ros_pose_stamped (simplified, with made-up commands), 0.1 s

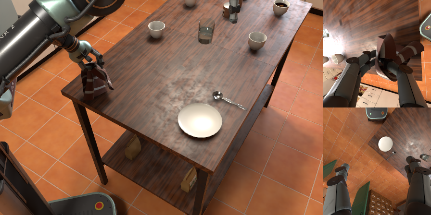R 622 -14 592, 0 0 -100, 0 100 0, 126, tips 0 -75 146, 12 74 147, -12 74 147. L 291 341 148, 45 17 -88, -78 -39 -48, 1, tips 0 12 147, 12 -5 148, -12 -5 148. Camera 357 -608 951, 13 64 -76, 98 -21 -1
right_pose: {position: {x: 0.6219, y: -0.0142, z: 0.5915}, orientation: {x: 0.000, y: -1.000, z: 0.001, w: 0.001}}
right_gripper: {position: 0.1261}
right_thumb: {thumb_x: 0.0000, thumb_y: -0.0749, thumb_z: 0.1456}
right_index: {index_x: 0.0115, index_y: 0.0736, index_z: 0.1467}
right_middle: {middle_x: -0.0115, middle_y: 0.0736, middle_z: 0.1467}
left_pose: {position: {x: 0.2915, y: 0.3407, z: 0.1481}, orientation: {x: -0.821, y: 0.514, z: -0.150, w: 0.199}}
left_gripper: {position: 0.0006}
left_thumb: {thumb_x: 0.0000, thumb_y: 0.0124, thumb_z: 0.1465}
left_index: {index_x: 0.0115, index_y: -0.0052, index_z: 0.1476}
left_middle: {middle_x: -0.0115, middle_y: -0.0054, middle_z: 0.1481}

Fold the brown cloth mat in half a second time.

right_pose: {position: {x: 0.6221, y: -0.0143, z: 0.5916}, orientation: {x: 0.000, y: -1.000, z: 0.001, w: 0.001}}
left_pose: {position: {x: 0.2916, y: 0.3408, z: 0.1480}, orientation: {x: -0.821, y: 0.514, z: -0.151, w: 0.199}}
left_gripper: {position: 0.0000}
left_thumb: {thumb_x: 0.0000, thumb_y: -0.0076, thumb_z: 0.1374}
left_index: {index_x: 0.0115, index_y: 0.0099, index_z: 0.1406}
left_middle: {middle_x: -0.0115, middle_y: 0.0109, middle_z: 0.1400}
